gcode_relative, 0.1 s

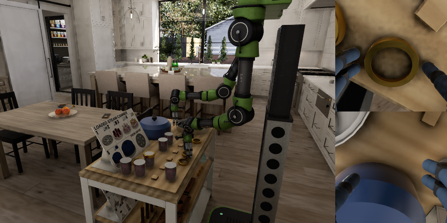R 580 -221 939, -1 1 -100, -46 89 2, 84, tips 0 -51 145, 12 50 147, -12 50 147. L 391 45 831, -1 2 -100, 52 -86 -2, 84, tips 0 51 145, 12 -50 146, -12 -50 147. Base. Camera 16 1293 1516, 36 -88 -29, -92 -38 0

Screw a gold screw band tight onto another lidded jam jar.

T1 G91 G1 X0.0 Y0.0 Z0.0 A0.0 B0.0 C0.0 S83.9
T2 G91 G1 X0.0 Y0.0 Z0.0 A0.0 B0.0 C0.0 S82.8
T2 M100 (thumb) 0.0 -3.0 0.5
T2 M100 (index) 0.0 2.6 0.5
T2 M100 (middle) 0.0 1.5 0.0
